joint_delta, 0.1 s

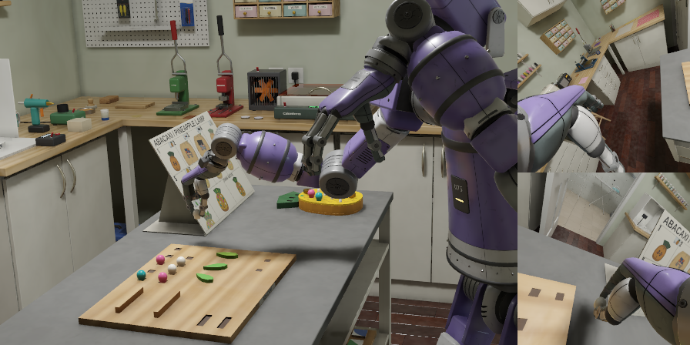R joints 27 38 24 85 7 -83 36, 418 -604 961, 1 0 -100, 46 -89 1, 8, tips 15 30 124, 15 60 125, 7 45 63, -10 43 56. L joints 90 52 -33 119 70 -114 48, 427 234 1281, 0 0 -100, -100 0 0, 96, tips 15 12 123, 21 -106 124, 4 -106 125, -13 -107 122. Torso joints 517. Base. Camera 954 1235 1569, -35 -90 -26, -93 37 -4

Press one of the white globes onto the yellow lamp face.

R394512605560555498458492t501513496i502487496m500500500r500500500 B500500500
